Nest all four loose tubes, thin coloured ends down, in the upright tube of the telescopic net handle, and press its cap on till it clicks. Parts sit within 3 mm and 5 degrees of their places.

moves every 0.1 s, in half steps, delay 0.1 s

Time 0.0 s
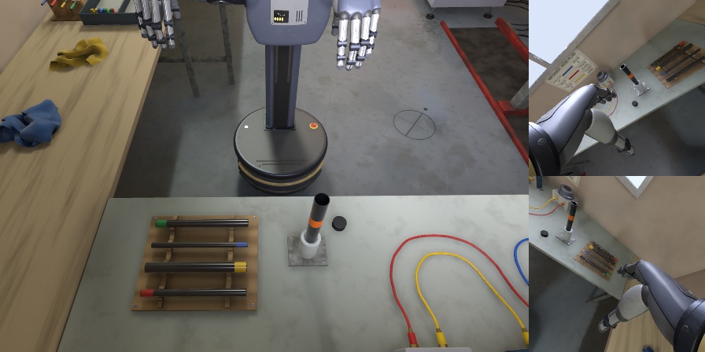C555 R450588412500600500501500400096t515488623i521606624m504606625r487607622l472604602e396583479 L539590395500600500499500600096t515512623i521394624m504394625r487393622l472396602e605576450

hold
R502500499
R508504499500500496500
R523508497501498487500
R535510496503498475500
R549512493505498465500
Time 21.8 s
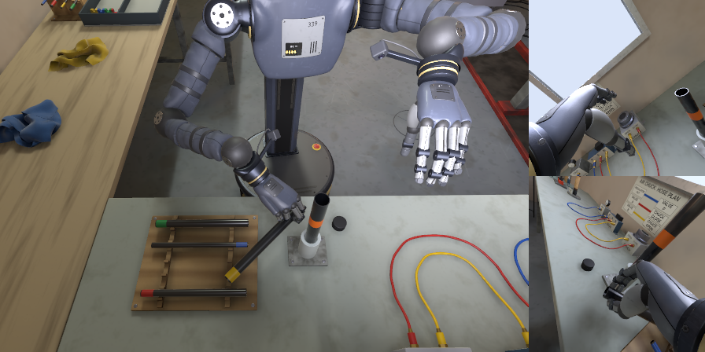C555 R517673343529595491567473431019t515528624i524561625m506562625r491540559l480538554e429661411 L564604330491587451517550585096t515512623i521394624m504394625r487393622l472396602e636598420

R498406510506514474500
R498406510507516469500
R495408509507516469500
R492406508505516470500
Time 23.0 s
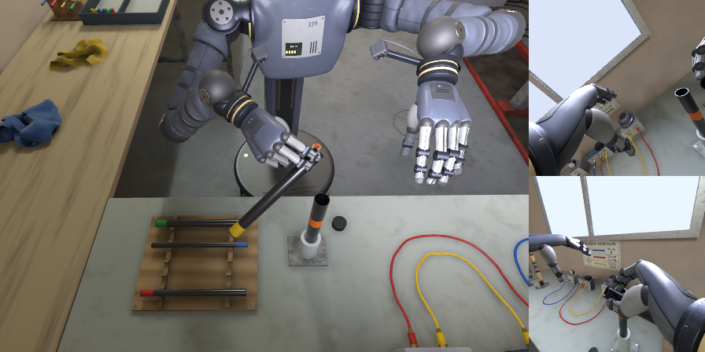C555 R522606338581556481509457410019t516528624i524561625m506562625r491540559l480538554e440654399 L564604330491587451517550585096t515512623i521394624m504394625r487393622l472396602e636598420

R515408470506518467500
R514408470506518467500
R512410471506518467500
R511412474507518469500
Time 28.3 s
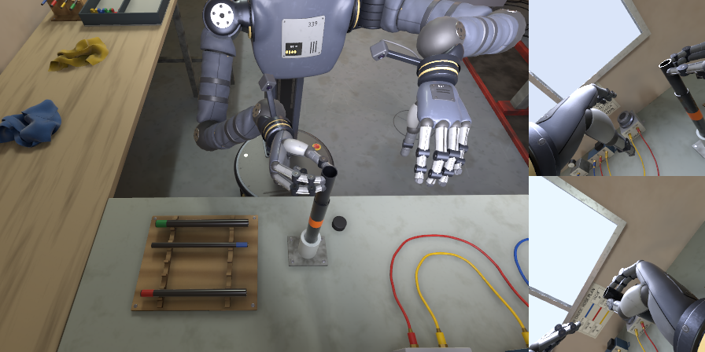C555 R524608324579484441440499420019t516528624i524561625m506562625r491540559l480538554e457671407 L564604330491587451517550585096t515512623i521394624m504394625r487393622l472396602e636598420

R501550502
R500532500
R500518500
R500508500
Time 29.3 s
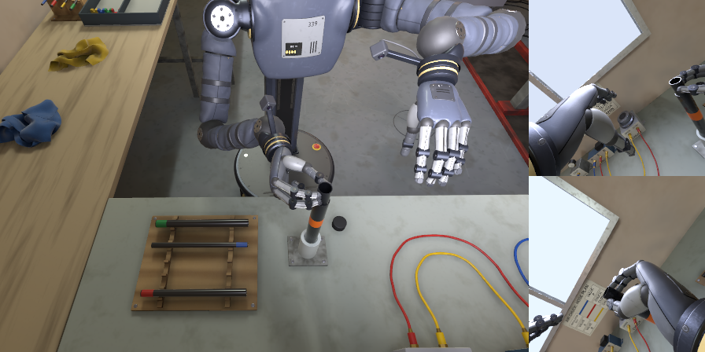C555 R524618324579484441440500420019t516527624i524561625m506562625r491540559l480538554e457678415 L564604330491587451517550585096t515512623i521394624m504394625r487393622l472396602e636598420

R497492503t500498500i500503500m500503500
R489488509t500497500i500504500m500504500e481492495
R478484516499500503500t500493500i500509500m500510500r500500502l500500501e471490497
R468486522501498508500t500489500i500514500m500514500l500500502e454488500
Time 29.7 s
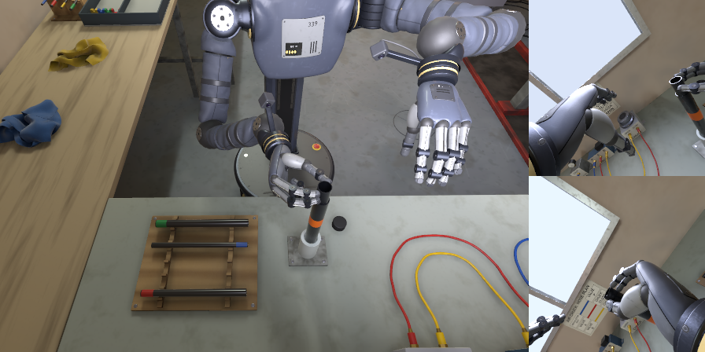C555 R523616325579484441440500420025t516524624i524564625m506565626r491540559l480538554e456677414 L564604330491587451516550585096t515512623i521394624m504394625r487393622l472396602e636598420

R461496525505496513500t500492500r499501504l499501504e434480502
R455518523509490527500r499500504
R455542517514486540500t500499500r500500504l500500503
R455558512516484548500i499500500r500500502
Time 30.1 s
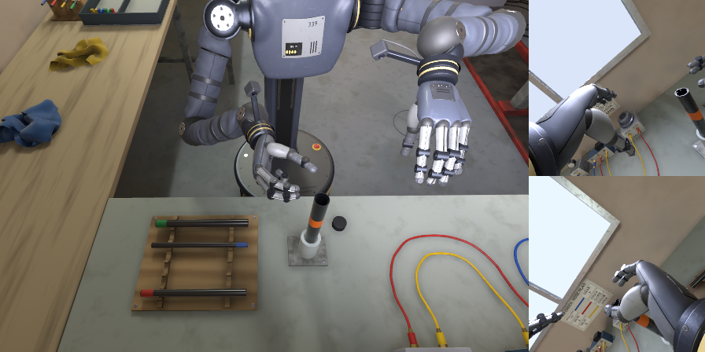C555 R514618330583499444444494417049t516515624i524578625m506579626r490540563l478539558e434669415 L565604330491587451516550585096t515512623i521394624m504394625r487393622l472396602e636598420

R457566511517482551500r500500502
R459568511520482552500l500500501
R460566513520482552500
R460566513518482553500
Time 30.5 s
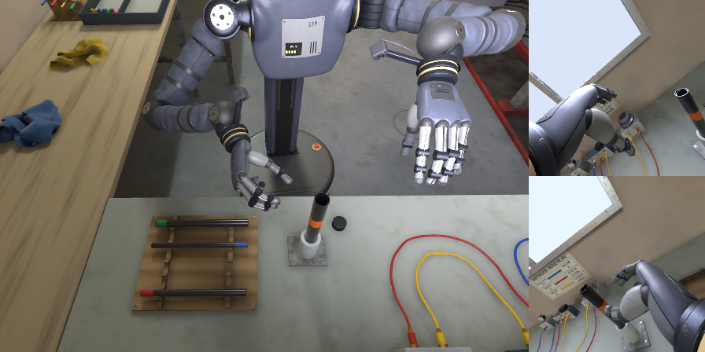C555 R506632333583533456457488410049t515515624i523578625m506579626r490540565l479539559e418657418 L564604330491587451517550585096t515512623i521394624m504394625r487393622l472396602e636598420

R459568511519480555500
R461568510521480554500
R463568511520482552500e484456494
R465570510518482553500
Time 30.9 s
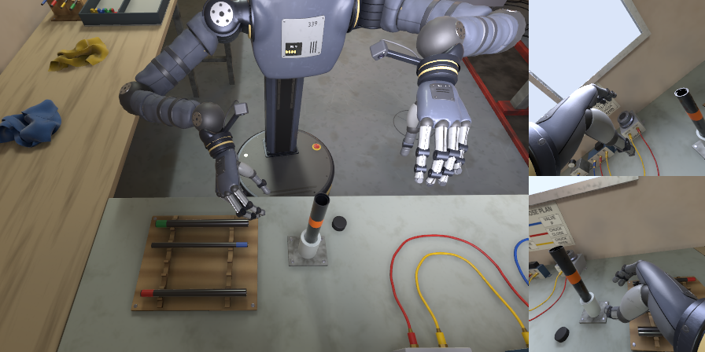C555 R496649336567570474476487404049t515515624i523578625m506579626r490540566l478539560e408643419 L564604330491587451517550585096t515512623i521394624m504394625r487393622l472396602e636598420

R465570510518482553500
R466568512517482551500
R470564511516484548500
R477548507513488536500
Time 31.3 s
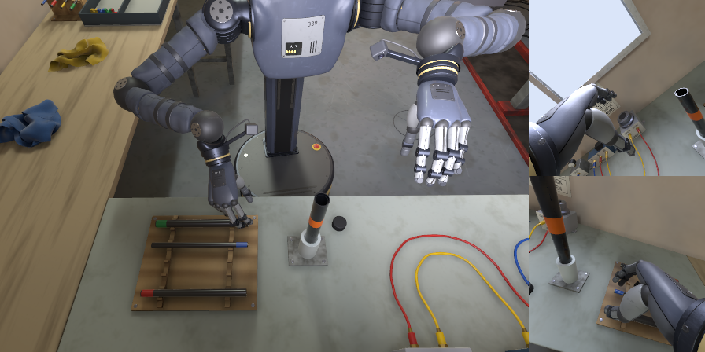C555 R487665339536593492493494400049t515515624i523578625m506579626r490540566l478539560e408638416 L564604330491587451517550585096t515512623i521394624m504394625r487393622l472396602e636598420

R486530504507492523500
R494514502503496512500
R498504501
hold
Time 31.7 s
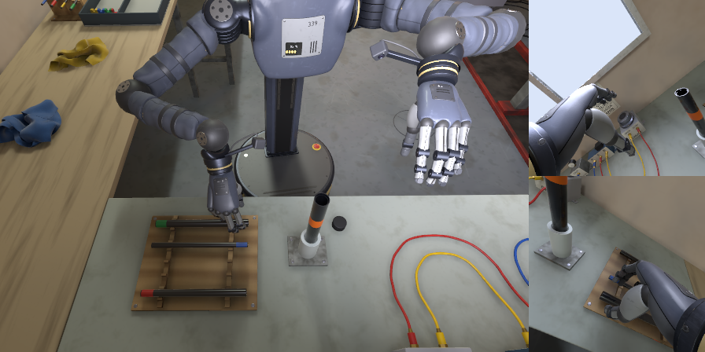C555 R483673341518598500501500400049t515515624i523578625m506579626r490540566l478539560e410638414 L564604330491587451517550585096t515512623i521394624m504394625r487393622l472396602e636598420

hold
hold
R500512500t500505500i500495500m500494500
R501526502
R501538502t499505500i500495500m500494500
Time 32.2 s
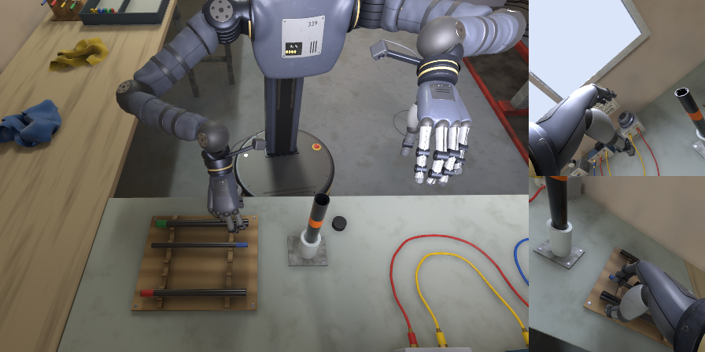C555 R483675340518598500500500400044t516517624i523576625m506576626r490540566l478539560e410639414 L564604330491587451517550585096t515512623i521394624m504394625r487393622l472396602e636598420

R500542500t499504500i500495500m500494500
R500534500t500504500i500495500m500494500
R500520500t500504500i500495500m500494500
Rt500505500i500495500m500494500
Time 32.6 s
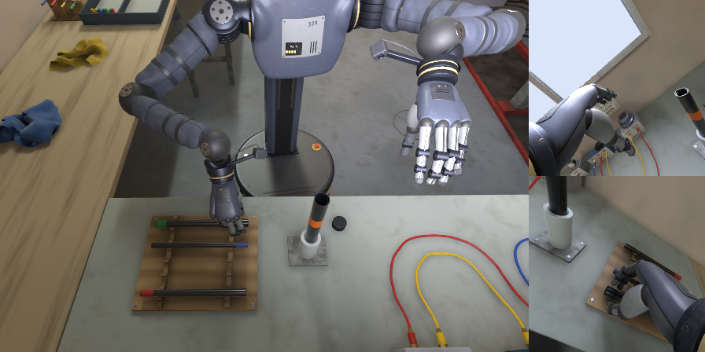C555 R483682341518598500500500400032t515522624i523569625m506568626r490540566l478539560e410642415 L564604330491587451517550585096t515512623i521394624m504394625r487393622l472396602e636598420

Rt500505500i500495500m500494500
Rt500505500i500495500m500494500
Rt500505500i500495500m500499499
R501500502t500505500i500495500
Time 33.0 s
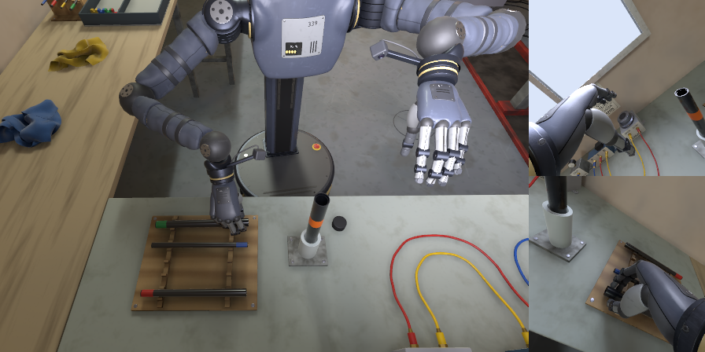C555 R483683340518598500500500400021t515527625i523563626m506563626r490540566l478539560e410642415 L564604330491587451517550585096t515512623i521394624m504394625r487393622l472396602e636598420

Rt500502500i500499500
Rt501508498i499495498m500493498r500500499l501501499
Rt501516495i499491497m500489497r500500497l501500497
Rt502522492i498487495m499486495
Rr500500497l501500497
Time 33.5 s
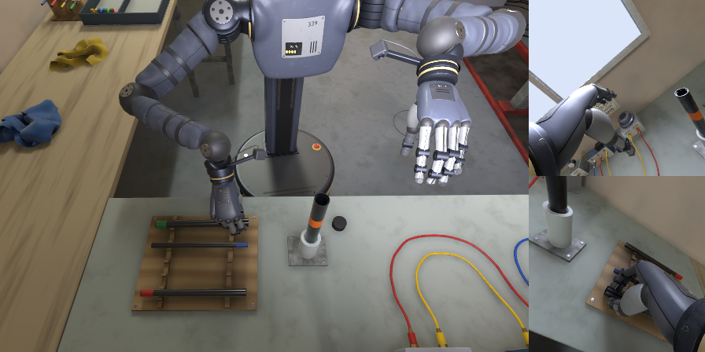C555 R483683340518598500500500400017t515530624i524562626m507562626r490540564l479539558e410642415 L564604330491587451517550585096t515512623i521394624m504394625r487393622l472396602e636598420

Rt502522492i498487495m499486494r500500497l501501497
Ri498487496
Rr500500497l500500498
Rr500501497l500500498
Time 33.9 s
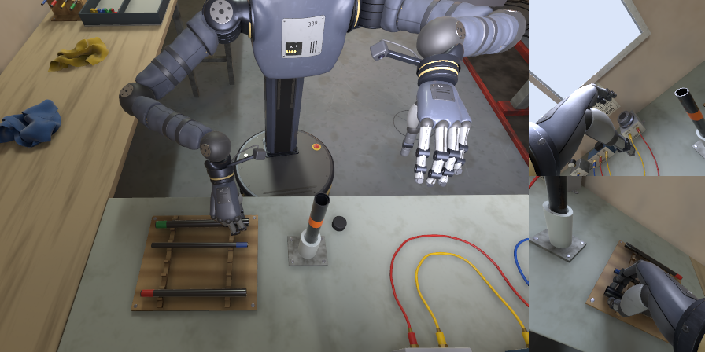C555 R483683340518598500500500400016t515531624i523562625m506562626r490540561l479540555e410642415 L564604330491587451517550585096t515512623i521394624m504394625r487393622l472396602e636598420

Rl501498500
hold
hold
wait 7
R501490502
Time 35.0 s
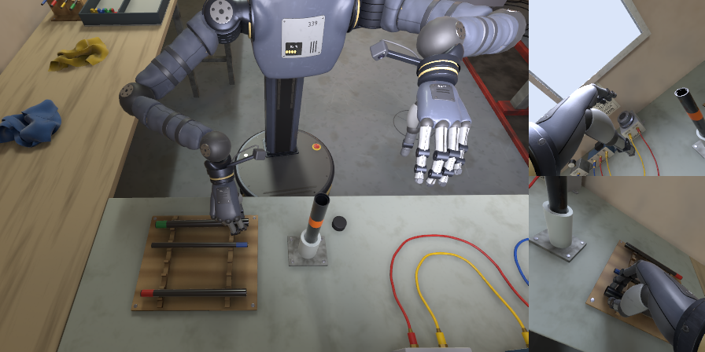C555 R483683340518598500500500400016t515531624i523562626m506562626r490541558l480538554e410642415 L564604330491587451517550585096t515512623i521394624m504394625r487393622l472396602e636598420

R501476502
R502456499
R505440496498502496500e499476487
R514426492498504490500
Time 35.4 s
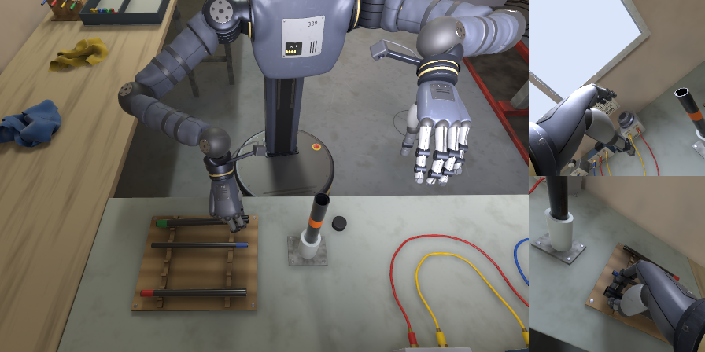C555 R483678341518598500500500400016t515530624i523561625m506561626r490541558l480538554e410641415 L564604330491587451517550585096t515512623i521394624m504394625r487393622l472396602e636598420

R524418490496504484500
R533412486493506479500
R539408484494508474500
R539408484493508473500
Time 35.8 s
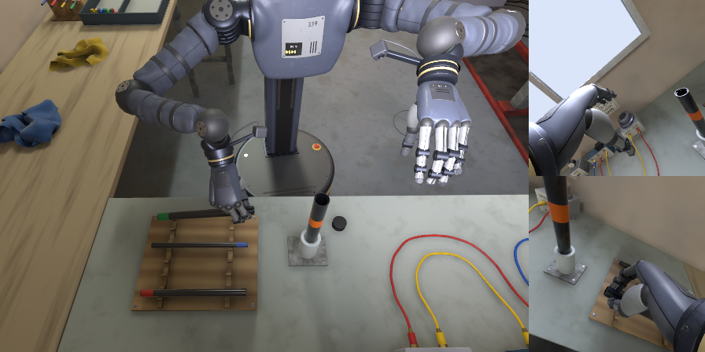C555 R488660338529596496497497400016t515530624i523561625m506561626r490541558l480538554e411637411 L564604330491587451517550585096t515512623i521394624m504394625r487393622l472396602e636598420

R538408482491508473500
R536408483491508473500
R535408485493508473500e519486477
R535406485492508471500e519484477
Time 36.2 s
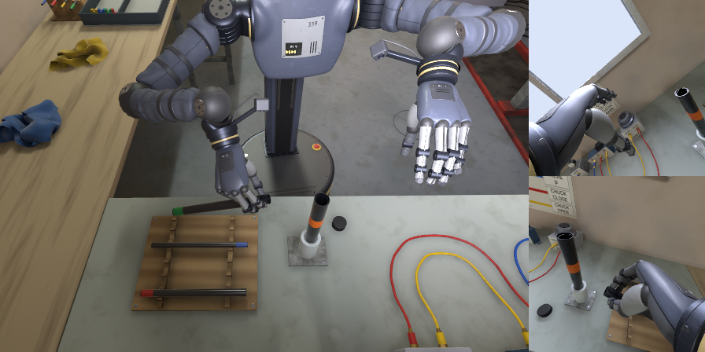C555 R498640334547587488489492401016t515530624i523561625m506561626r490541558l480538554e416635405 L564604330491587451517550585096t515512623i521394624m504394625r487393622l472396602e636598420

R535406485490508472500e524484475
R533408486490508472500
R531408485490510472500
R531406487492510471500
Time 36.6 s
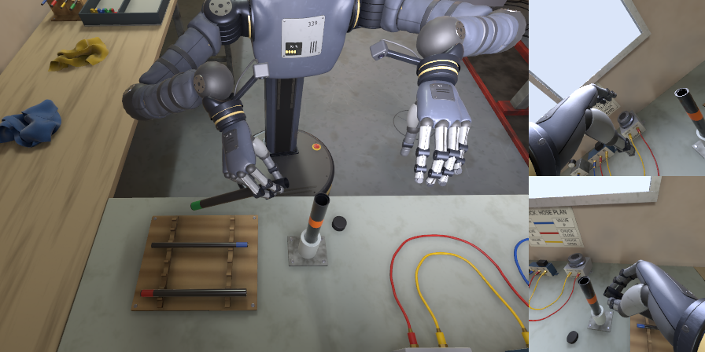C555 R506619331564574480481489402016t515530624i523561625m506561626r490541558l480538554e421631400 L564604330491587451517550585096t515512623i521394624m504394625r487393622l472396602e636598420

R531406487492508471500
R531406487489508470500
R530406488489510470500
R528406490491510467500e537478476
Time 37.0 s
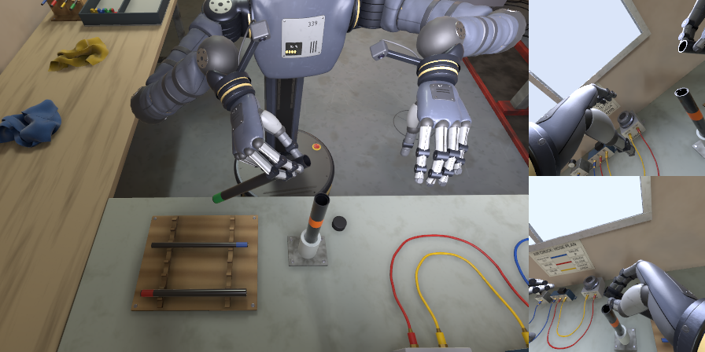C555 R513597327577556471472488405016t515530624i523561625m506561626r490541558l480538554e430628394 L564604330491587451517550585096t515512623i521394624m504394625r487393622l472396602e636598420

R528406490491510467500e540480477
R528406490489510468500e546480476
R529408492489510468500e549480477
R527416493490510465500e546482481
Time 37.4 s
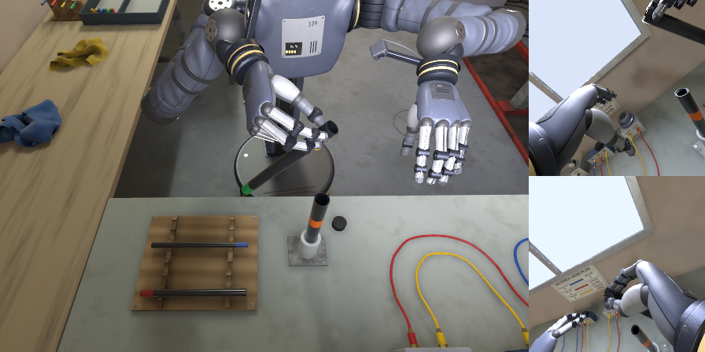C555 R521573324586531460461490408016t515530624i523561625m506561626r490541558l480538554e442622387 L564604330491587451517550585096t515512623i521394624m504394625r487393622l472396602e636598420

R524426494490510465500
R516454498490510465500
R510484502491512467500
R502508506489512468500
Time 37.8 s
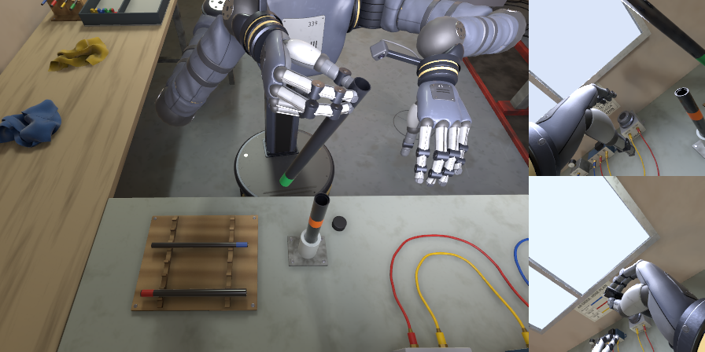C555 R525559323588508453453494412016t515530624i523561625m506561626r490541558l480538554e449622385 L564604330491587451516550585096t515512623i521394624m504394625r487393622l472396602e636598420

R498520505489510470500
R498520505493506477500
R498514505496504484500
hold
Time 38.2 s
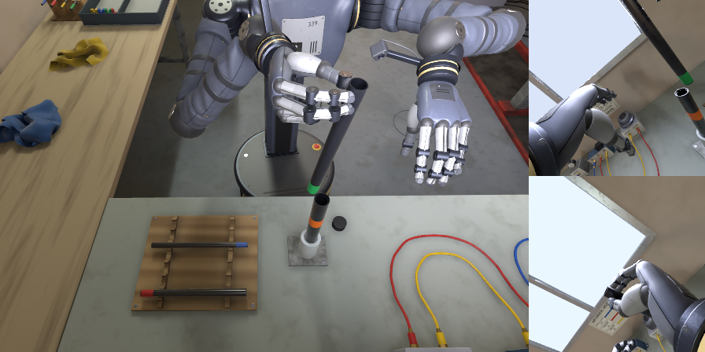C555 R525561324583485447446499416016t515530624i523561625m506561626r490541558l480538554e453635386 L564604330491587451517550585096t515512623i521394624m504394625r487393622l472396602e636598420

hold
hold
hold
hold
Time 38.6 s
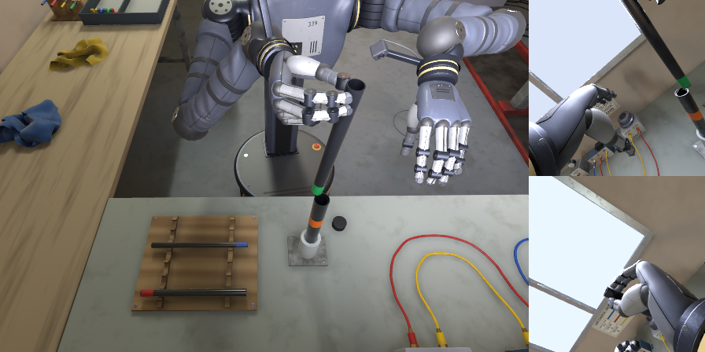C555 R525562324583483447446500416016t515530624i523561625m506561626r490541558l480538554e454635386 L564604330491587451517550585096t515512623i521394624m504394625r487393622l472396602e636598420

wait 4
R502500499
R503502497
R507504495
R507506495
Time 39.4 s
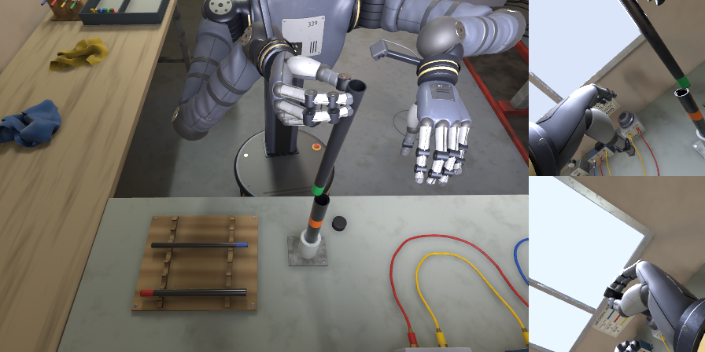C555 R525562324583483447446500416016t515530624i523561625m506561626r490541558l480538554e454635386 L564604330491587451517550585096t515512623i521394624m504394625r487393622l472396602e636598420

R507504495
R507504495e502500499
R508504494e497498499
R507504495e502500499
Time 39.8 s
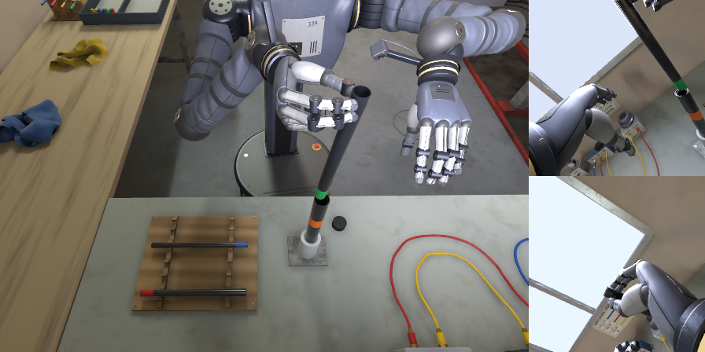C555 R527563322583483447446500416016t515530624i523561625m506561626r490541558l480538554e455635386 L564604330491587451516550585096t515512623i521394624m504394625r487393622l472396602e636598420

R505506496e503504501
R502508499
R500510500
R498510501
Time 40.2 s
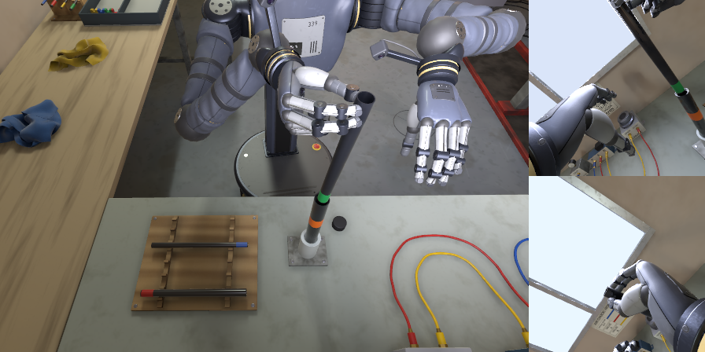C555 R528565322583483447446500416016t515530624i523561625m506561626r490541558l480538554e455636386 L564604330491587451517550585096t515512623i521394624m504394625r487393622l472396602e636598420

R500510500
R501510502
R501510502
R500508500
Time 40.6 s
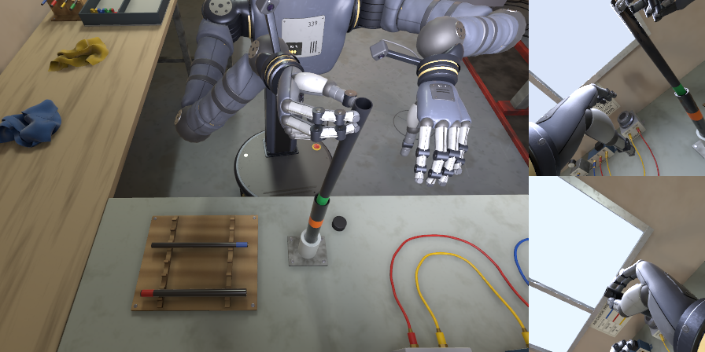C555 R528567322583483447446500416016t515530624i523561625m506561626r490541558l480538554e455638387 L564604330491587451517550585096t515512623i521394624m504394625r487393622l472396602e636598420

R500504500
hold
hold
R497506503499500498500
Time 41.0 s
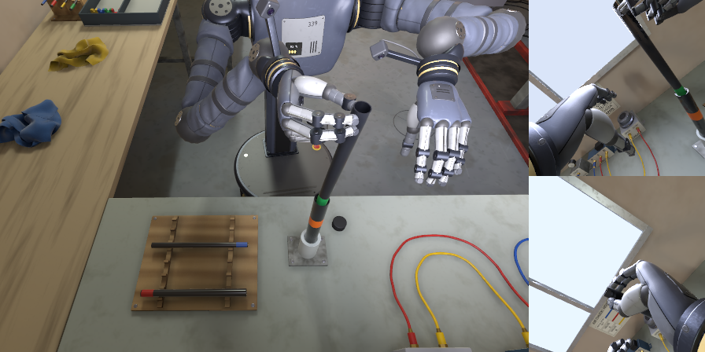C555 R528568322583483447446500416016t515530624i523561625m506561626r490541558l480538554e455639387 L564604330491587451517550585096t515512623i521394624m504394625r487393622l472396602e636598420

R493516505498500496500
R488528507496500495500
R487540510495500493500e481542521
R488556507495500493500
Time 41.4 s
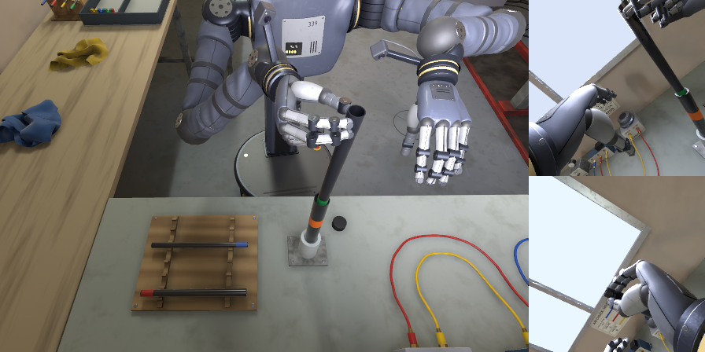C555 R526571323582480447446500416016t515530624i523561625m506561626r490541558l480538554e453643389 L564604330491587451516550585096t515512623i521394624m504394625r487393622l472396602e636598420

R493570505
R497580503499500498500
R499584503e488558540
R500588500e487554542
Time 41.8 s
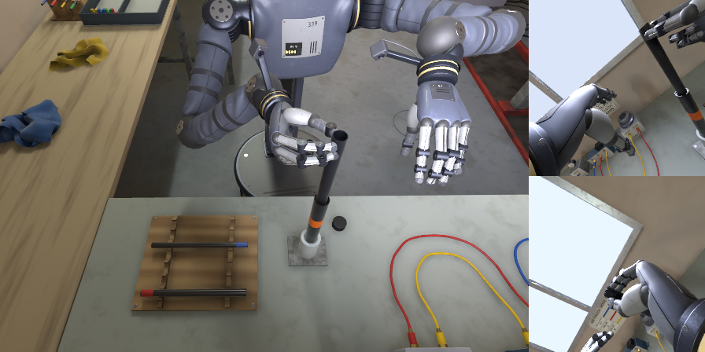C555 R525586324582477447446500416016t515530624i523561625m506561626r490541558l480538554e450656396 L564604330491587451517550585096t515512623i521394624m504394625r487393622l472396602e636598420

R500588500e493552544
R500586500e497550545
R501580502e499546544
R503568501e503538538
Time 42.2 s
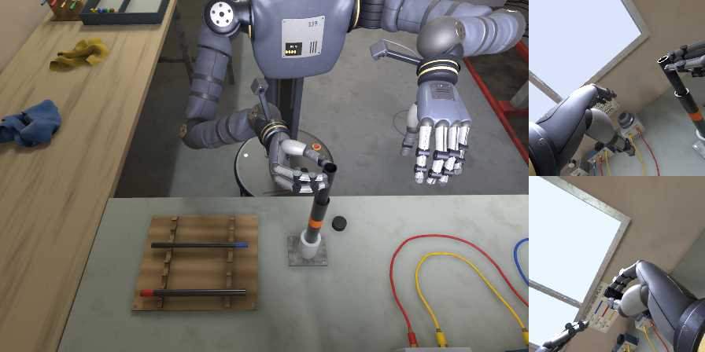C555 R524605324582476447446500416016t515530624i523561625m506561626r490541558l480538554e448667406 L564604330491587451517550585096t515512623i521394624m504394625r487393622l472396602e636598420

R500552500e503528529
R500534500e501518519
R500518500
R500506500
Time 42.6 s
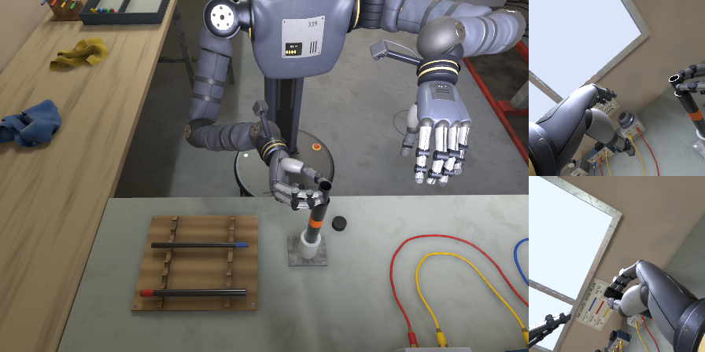C555 R525617324582476447446500416016t515530624i523561625m506561626r490541558l480538554e449674413 L564604330491587451517550585096t515512623i521394624m504394625r487393622l472396602e636598420

R500502500
hold
hold
R500498500t502517495i499491497m500490496l499500500
R500496500t500506499i500497499m500497499l499500500
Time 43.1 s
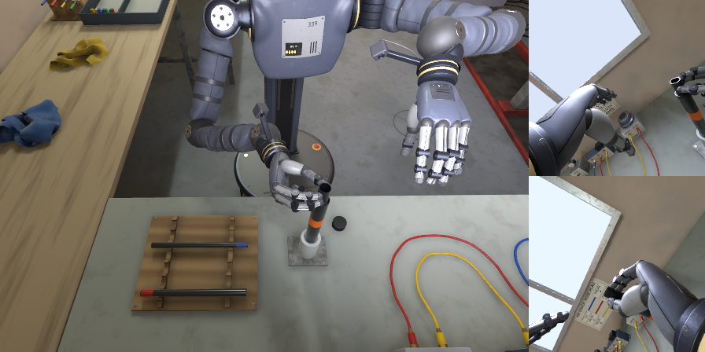C555 R525618324582476447446500416016t515530624i523561625m506561626r490541558l480538554e449674413 L564604330491587451517550585096t515512623i521394624m504394625r487393622l472396602e636598420

R498494501t500499500i500501500m500501500l501500500
R495492504t500498500i500502500m500502500l501500500
R487488510t500497500i500503500m500503500
R478484514t500497500i500504500m500504500
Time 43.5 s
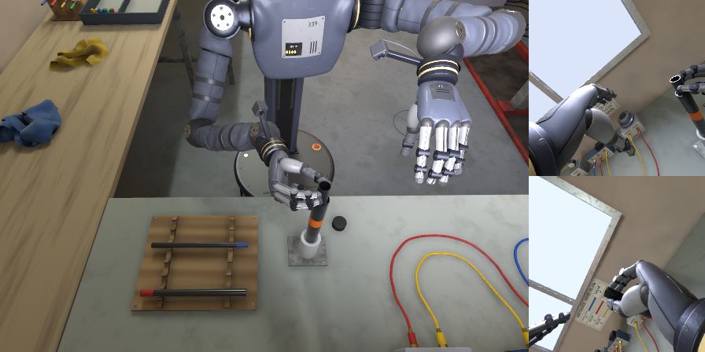C555 R524617325582476447446500416021t515527625i523563626m506563626r490541558l479538554e448674413 L564604330491587451517550585096t515512623i521394624m504394625r487393622l472396602e636598420

R466490512503498507500t500490500i500512500m500512500r500500503l500500502
R457504507505494517500i500512500m500512500r500500504l500501504
R455524491509490531500r500499503
R456546473512488545500r500500502l500501503e390406492
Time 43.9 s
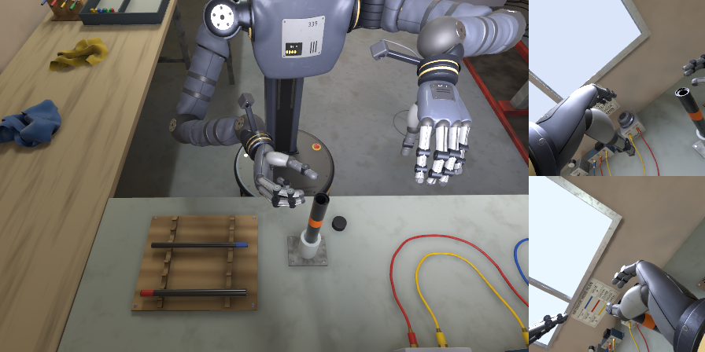C555 R516617326585485449448498414041t515519625i523574626m506575626r490541561l479538557e438669413 L564604330491587451517550585096t515512623i521394624m504394625r487393622l472396602e636598420

R456560462515486552500r500500502
R455564460517484556500r500500502
R457566459517484556500r500500502l500500501
R456566458517484556500m500500499r500500502
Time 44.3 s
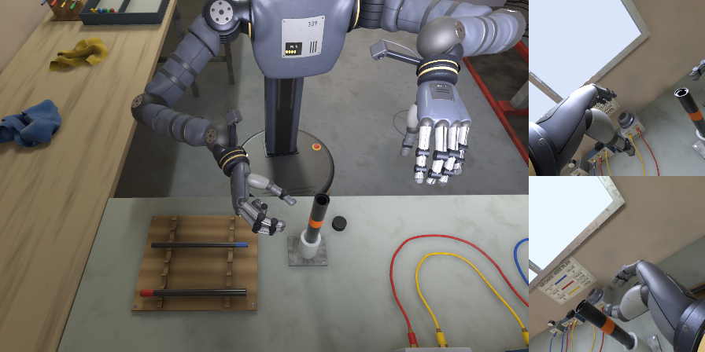C555 R506634317587530461463489408045t515517625i523576626m506577626r491540564l479539559e415642410 L564604330491587451517550585096t515512623i521394624m504394625r487393622l472396602e636598420

R458566457517484556500
R460564456517486556500r500500502
R463566459517486556500
R466568460517484556500
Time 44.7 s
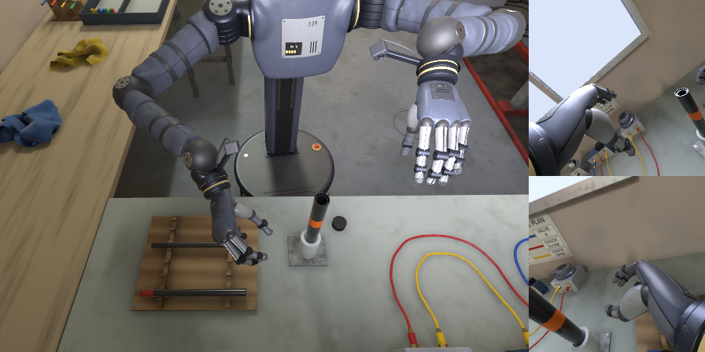C555 R497648309573563474476488404045t515517625i523576626m506577625r491540566l479539559e414630406 L564604330491587451516550585096t515512623i521394624m504394625r487393622l472396602e636598420

R465568458518484558500
R465568458518484558500
R469566461516484554500
R472562464515486550500
